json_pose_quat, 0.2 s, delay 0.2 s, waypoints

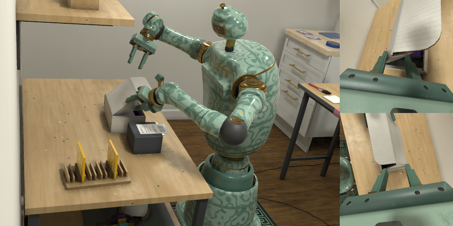R 500 -112 217, 40 50 -76, 89 -1 46, 44. L 543 103 124, 47 -70 -54, -76 -1 -65, 43. Base. Camera 907 1595 828, -30 -85 -43, -95 27 13
{"right": {"position": [0.500, -0.112, 0.217], "rotation": [0.016, -0.621, -0.704, -0.343], "gripper": 0.044}, "left": {"position": [0.543, 0.103, 0.124], "rotation": [0.024, 0.527, -0.703, 0.478], "gripper": 0.043}, "base": [0.000, 0.000, 0.000]}

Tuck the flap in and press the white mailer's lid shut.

{"right": {"position": [0.498, -0.026, 0.216], "rotation": [0.016, -0.622, -0.705, -0.340]}, "left": {"position": [0.543, 0.103, 0.123], "rotation": [0.025, 0.528, -0.703, 0.476], "gripper": 0.042}}
